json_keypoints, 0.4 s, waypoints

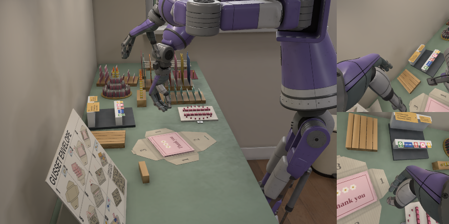R 477 -30 103, -53 19 -83, 79 -26 -56, 13, tips 15 32 124, 21 61 125, 4 61 125, -13 61 122. L 528 116 354, 0 0 -100, -100 0 0, 96, tips 15 12 123, 21 -106 124, 4 -106 125, -12 -107 122. Base. Camera 101 1534 730, 21 -90 -37, -97 -23 -1
{"right": {"points": [540.2, -52.2, 202.8, 463.7, -25.3, 112.8, 489.9, -34.1, 94.1], "thumb": [14.8, 32.3, 124.1], "index": [21.3, 60.6, 125.2], "middle": [4.3, 60.9, 125.3], "ring": [-12.5, 61.4, 121.7]}, "left": {"points": [528.0, 115.0, 473.9, 470.0, 115.5, 353.9, 586.0, 115.6, 353.9], "thumb": [15.1, 12.0, 123.1], "index": [21.1, -105.7, 124.2], "middle": [4.0, -106.2, 125.3], "ring": [-12.5, -106.9, 121.6]}, "base": [0.0, 0.0, 0.000]}

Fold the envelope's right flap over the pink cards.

{"right": {"points": [541.0, -49.1, 203.2, 464.3, -22.9, 113.1, 490.6, -31.7, 94.4], "thumb": [14.9, 32.3, 124.1], "index": [21.3, 60.5, 125.2], "ring": [-12.5, 61.4, 122.0]}, "left": {"points": [528.6, 118.6, 473.8, 470.7, 118.6, 353.8, 586.7, 118.6, 353.8]}, "base": [0.4, 1.9, 0.003]}
